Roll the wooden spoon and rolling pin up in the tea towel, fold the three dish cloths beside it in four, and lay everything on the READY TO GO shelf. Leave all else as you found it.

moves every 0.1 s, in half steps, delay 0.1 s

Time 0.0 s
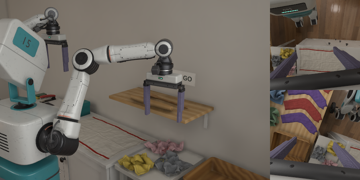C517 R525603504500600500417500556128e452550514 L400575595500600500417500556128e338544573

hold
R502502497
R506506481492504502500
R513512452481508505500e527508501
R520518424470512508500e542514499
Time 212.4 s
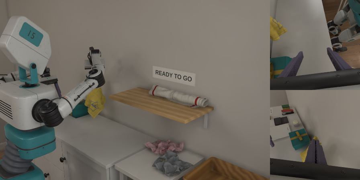C517 R426615729483567573597500522002e447590608 L359656713538585463429500429085e273621699

R495516488
R493526480
R493532473497498501500
R492536466
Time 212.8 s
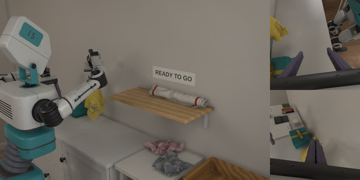C517 R424619726484567573597500522002e450591606 L359656713538585463429500429085e273621699

R493540459
R494540455e536498461
R497538452e532494461
R497536452e529494461
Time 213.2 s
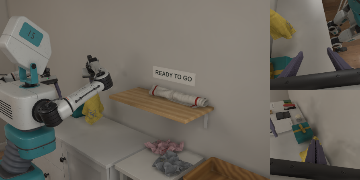C517 R423628717483567572597500523002e458591598 L359656713538585462429500429085e273621699

R499536453e530504464
R500538452496500500500
R500540452494500499500
R499540453494500499500
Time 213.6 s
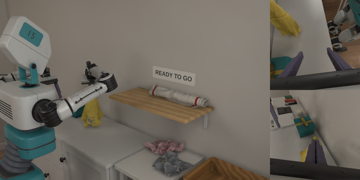C517 R423636706483568571597500523002e464591590 L359656713538585463429500429085e273621699

R498540455494500499500
R501542454494500499500
R501540454494500499500
R501540454494498499500
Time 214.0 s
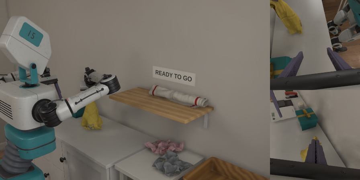C517 R423645696484571569597500522002e468592584 L359656713538585462429500429085e273621699

R501540454494498499500
R500538459496500500500
R499534465496500500500
R501526473
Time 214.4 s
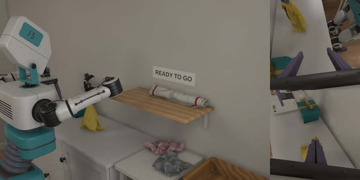C517 R423653687484573566597500523002e471594579 L359656713538585463429500429085e273621699

R501518482497500498500e502496492
R500508491e499494497
Re498494499
R500500500
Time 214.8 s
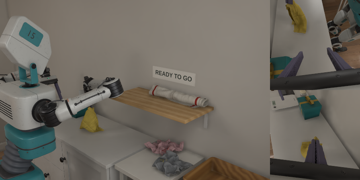C517 R423656683485575565597500523002e472594577 L359656713538585463429500429085e273621699

hold
hold
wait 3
R505500491500502500500 L510500499
R511500481497506501500 L521500496502500501500
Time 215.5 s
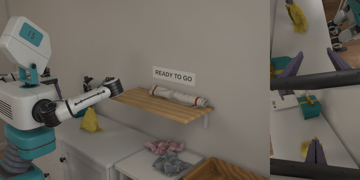C517 R423656683485575565597500522002e472594577 L359656713538585463429500429085e273621699

R520502470496508500500 L532500496e523504516
R525502461496510500500 L542500494501500503500e532502521
R530502452494514499500 L552500493e542508524
R532504444491516500500 L561500491502500501500
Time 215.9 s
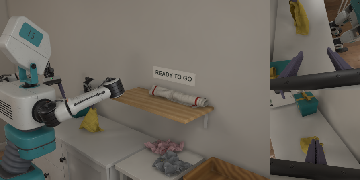C517 R427657676490576564599500515002e473593571 L367656711536586463429500429085e278622702

R533504443491516500500 L563500490503500502500
R530506443491516500500 L562500492
R527506444493516500500 L562502492502500501500
R527506444493518500500e501488457 L562500492502500501500
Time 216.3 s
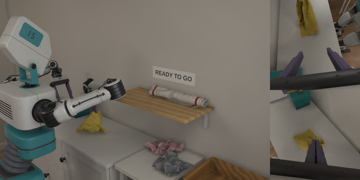C517 R434658664497580560600501503002e475591562 L381656709535587464429500429085e290624707

R526508443491518500500e501490462 L562500492502500501500
R523510444491516500500e502498464 L562500492502500501500
R522512446491516500500e502500464 L562500492502500501500
R522514446490516501500e502504464 L562502492503500502500
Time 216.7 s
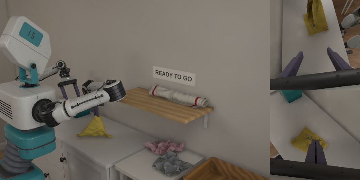C517 R439659651505583555600500491002e476590552 L394656707534587465429499430085e303625711

R517514450492516502500e500504468 L557500493
R513512457495514501500e499502474 L547500495
R509508468496510500500 L534500497
R506508478496506500500 L525500496
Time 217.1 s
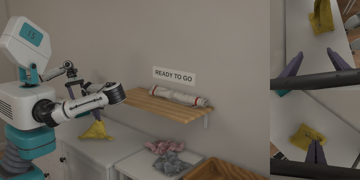C517 R443662641510586550598501480002e476591545 L406657706533588466429499430085e315625712

L513500498502498501500
R502502497
L500500500
R500500500
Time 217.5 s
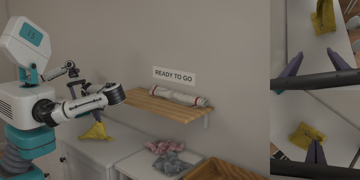C517 R443663639511587549598500478002e476592543 L408656705533589467429500429085e318625712

hold
R499498502 L501502498498502499465
R499494502 L508508491496502495500
R497490501 L514516483493500492500
R496484502 L523526472488498489500
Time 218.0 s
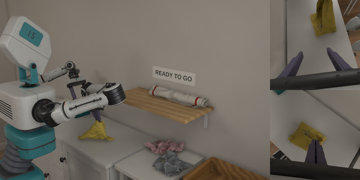C517 R443662639510587549598501478002e476591543 L409658704534587465429500430085e318626712

R495478504 L531532462486500485500
R495476504500502500500 L534534460484500484500
R495478504 L533536459484500484500
R496478502 L533536459483500481500
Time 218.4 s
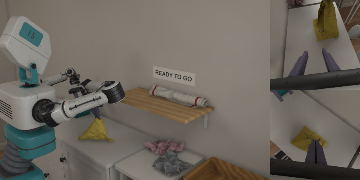C517 R442658640511587549597501477002e475589544 L416665696543579456429500429050e316632711

R496476502 L533534459483500481500
R495476504 L533534462484500484500
R495478504 L533534459484500484500
R495478504 L533534459484500484500
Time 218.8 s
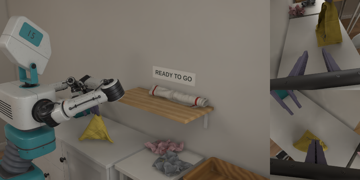C517 R441653640511587549597501477002e474587544 L423672687552567447429500430050e315641709

R494478503498500499500 L531534462484500484500
R496482502e492482502 L526528471487500486500
R499486502 L518520480492498491500
R499492502 L510508487496500495500
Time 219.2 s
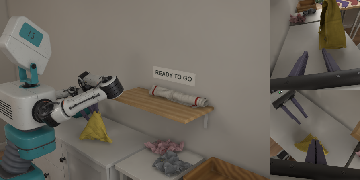C517 R440648641511587548597500477002e473584545 L429679680559555440429500430050e316650705

L503502495
hold
hold
hold
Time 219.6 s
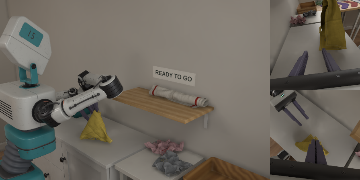C517 R440648641511587548597500477002e472584545 L430680679560553440429500430050e316652705

hold
hold
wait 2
L507498492498502499480
L515496481498506499500
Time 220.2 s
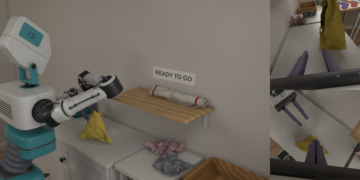C517 R440648641511587548597500477002e472584545 L430680679560553440429500430050e316652705

L524496470500510500500
L531496462500514500500
L536494456498516499500
L538496453498518499500
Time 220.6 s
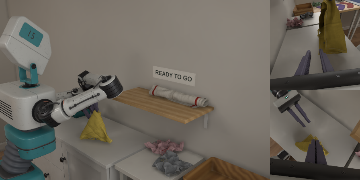C517 R440648641511587548597500477002e472584545 L435679673555552435424500435030e324653704

L539496451499520497500
L538498450499520497500
L535498451498518499500
L532500452498516499500
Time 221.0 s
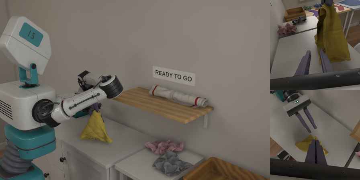C517 R440648641511587548597500477002e472584545 L443678662546551427415500447030e338653701

L530508452498510499500
L527518453500504500500
L521524455
L517526459
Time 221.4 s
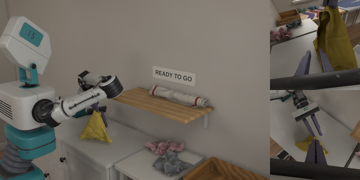C517 R440648641511587548597500477002e472584545 L449680651539550423411500455030e348653696

L511524469
L506518481
L501510489
hold
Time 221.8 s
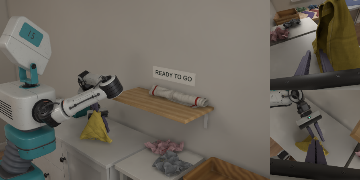C517 R440648641511587548597500477002e472584545 L452685644539550423411500454030e350656694

hold
hold
L504504493
L508508486
L513514477
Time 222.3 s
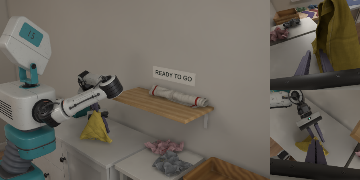C517 R440648641511587548597500477002e472584545 L452686643540550423411500454030e351657693

L515516474
L513514477
L510510483
L503508490
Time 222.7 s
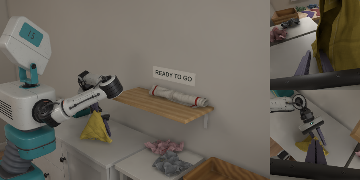C517 R440648641511587548597500477002e472584545 L455689638539550423411500454030e353658691

hold
L500500500
hold
hold
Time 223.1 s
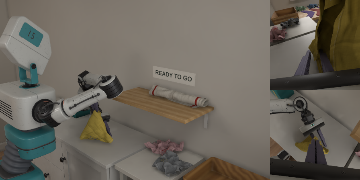C517 R440648641511587548597500477002e472584545 L456690637540550423411500454030e354658690

hold
hold
hold
L500500500500500500470
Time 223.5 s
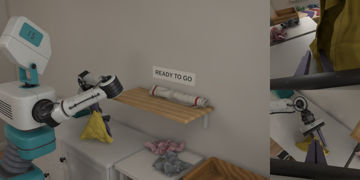C517 R440648641511587548597500477002e472584545 L456689637540550423411500454030e354658690

hold
hold
hold
hold
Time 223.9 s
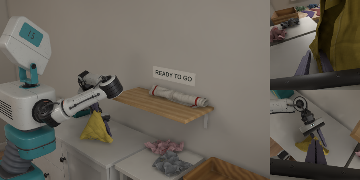C517 R440648641511587548597500477002e472584545 L456689637540550423411500454020e354658690

hold
hold
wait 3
R498498499499496497500 L495498504
R497494501499490495500 L492496509502498501500
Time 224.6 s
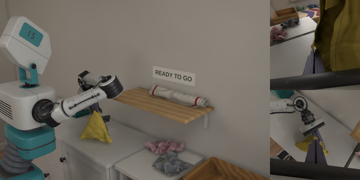C517 R440648641511587548597500478002e472584545 L456689637540550423411500454002e354658690

R496488502498484492500 L488494514
R495486504495480488500 L483492518503496502500
R494484503495474485500 L479488520503496502500
R494482503493472484500 L477486524503496502500
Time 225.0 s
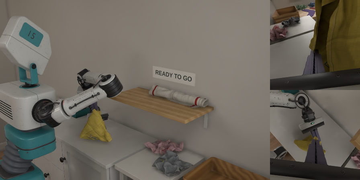C517 R439645642511587547599492491002e472583546 L452688640541552425412500452002e351658692

R491482504493470484500 L474484525503496502500
R493482505494470483500 L474484525503496502500
R494482503494470483500 L477484524503494502500
R492482502493470484500 L477484524503494502500
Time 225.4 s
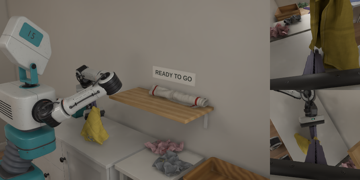C517 R438641643512588546597480514002e471581549 L447685646543555428414500449002e344656697

R491484504493470484500 L474484525503496502500
R491486504493468484500e494488510 L474484525503496502500
R493486505495468485500e494488506 L475482523505494503500
R492486502496470486500 L475482523507494504500
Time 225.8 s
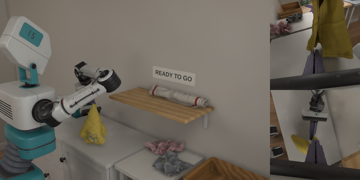C517 R436638643512589544588470538002e470579551 L442681651545557432416500445002e338653701

R492488502496468486500 L475482523507494504500
R491488504495468485500 L476482521507492504500
R491488504495468485500 L475480520509492505500
R489488503495468485500 L473480519510492503500
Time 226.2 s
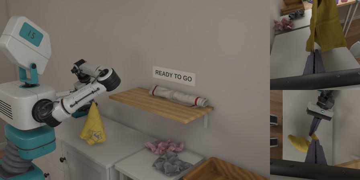C517 R434635644511590543573463558002e469578553 L436677656547563438419501441002e332649704

R490488501495468488500 L473480519510492503500
R490488501495468488500 L470478520509494505500
R492490502495468485500 L471476518507494504500
R491490504495468485500 L471476518507492504500
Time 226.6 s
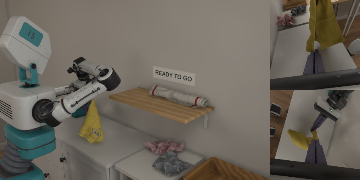C517 R432633645509590542552460575002e469578555 L430672660548568445423504437002e326644707

R489490503496468486500 L471478518509492505500
R490492501496468486500e494494506 L471476518510494503500
R490492501496468486500 L469476517510494503500
R490492501495468488500 L469474519509492505500
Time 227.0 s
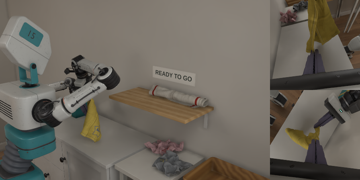C517 R429631645509591541528458586002e468577557 L424667664549573452426506433002e320640709

R490494501495468488500 L469474519509492505500
R490496501496468486500 L469474519510494503500
R489496503496468486500 L466472520510494503500
R489494503495468488500 L463470520509494505500
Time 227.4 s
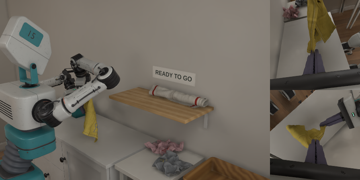C517 R427629646507591540502459591002e468577559 L417661668550577461430509429002e315634711

R489496503495468488500 L464470519509494505500
R487496502498468487500 L465470517510494503500
R488496500498468487500 L464470519510494503500
R488496500495468488500e495494509 L464468519510494503500
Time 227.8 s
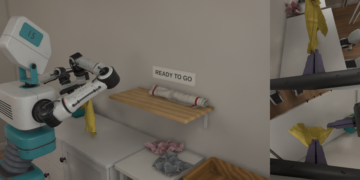C517 R424628646506592540476463590002e468577562 L409654673550581469433513427002e309629711

R489496503495468488500 L465470517509494505500
R489498503496468486500 L466470515510494506500
R491498500498468487500 L470472513511494504500
R493498500497468489500 L471474511510494503500
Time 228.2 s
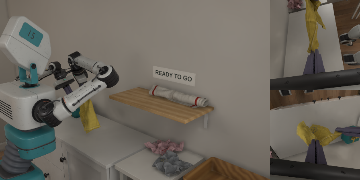C517 R422628647505592538451469582002e467577565 L401647676548585478436516425002e305624711

R493500500497468489500 L473474510509496505500
R493500500498466487500 L473474510509498505500
R494500499498466487500 L474476508507498504500e491476500
R494500499497468489500 L475478507507498504500
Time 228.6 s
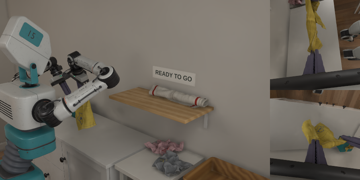C517 R421628647504593538429476567002e468578566 L395642678546587485438520424002e303620711

R494500499498468487500 L477478508507500504500
R496500500498468487500 L477478508507500504500
R496500500498468487500e499498506 L478480506506498506500
R496500500497468489500 L479480504507498504500
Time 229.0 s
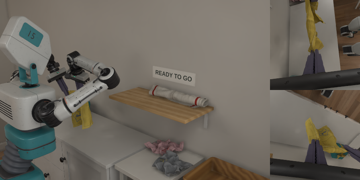C517 R419628647503593537413484547002e468580568 L390637680544589490438522425002e301616711

R497500498497468489500 L479480504507500504500
R497500498498468487500 L479482504507500504500
R498500499498472487500 L482484503507498504500
R499500497497476489500 L485486503507498504500
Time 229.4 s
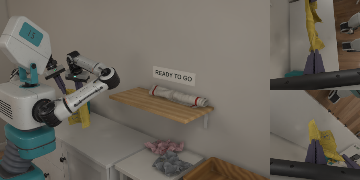C517 R418628647502593536403493524002e468580570 L386633681541591494437524426002e301613711

R502500497498482492500 L489488503
R504500498499488495500 L494492503502500504500
hold
hold
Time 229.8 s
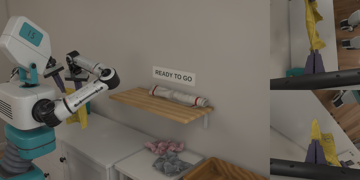C517 R417628647502593536401498511002e468581571 L385630681539592497437525426002e302611711

L497500501
hold
hold
hold
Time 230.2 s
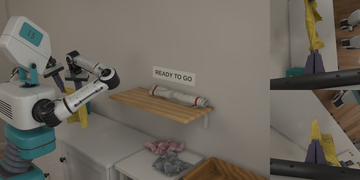C517 R417628647502593536401498511002e468581571 L384630681539592497437524426002e303610711

hold
hold
hold
hold
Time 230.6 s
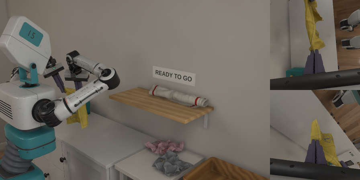C517 R417628647502593536401498511002e468581571 L384630681539592497437524426002e303610711

hold
hold
hold
hold
